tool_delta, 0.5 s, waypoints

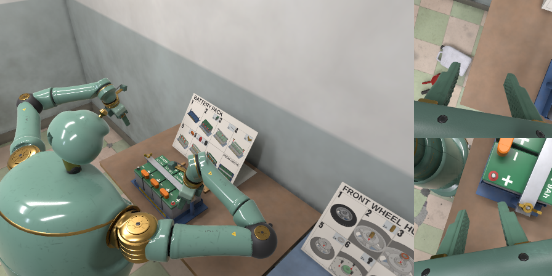R -71 855 703, -29 95 10, 27 -2 96, 40. L -377 810 1141, 14 94 31, 72 12 -68, 60. Base. Camera 1800, 1 62 78, 100 -2 0

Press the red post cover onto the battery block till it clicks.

R401409574514501462500 L500500500 B500500500
